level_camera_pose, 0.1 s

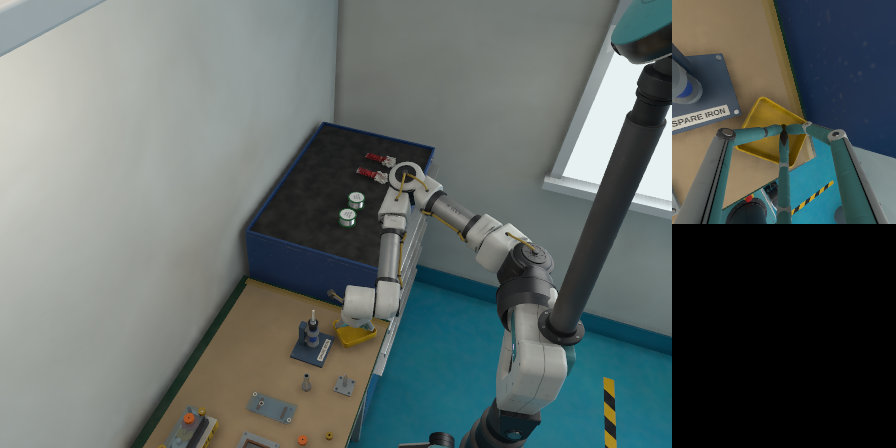R 105 1291 944, 4 89 45, 89 -23 38, 7, tips 0 -10 199, 8 5 200, -9 5 199. Camera 1340, 3 69 73, 100 -4 0
R526823486504589545589477538007t500500500i500500500m500500500

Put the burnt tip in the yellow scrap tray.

R526827486504589545590477538000t500507498i491494496m510494496
